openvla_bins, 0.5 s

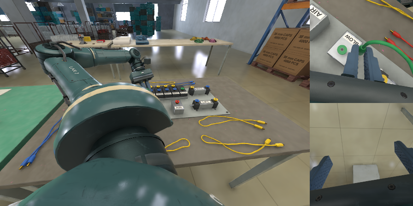R 461 375 -218, 31 65 70, -38 -58 72, 110. L -31 -47 528, 38 92 -1, -84 34 -43, 11. Base. Head 68 39. Camera 420, 0 -78 -63

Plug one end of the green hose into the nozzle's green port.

128 128 128 128 128 128 255 139 128 133 128 128 128 0 128 128 128 128 128
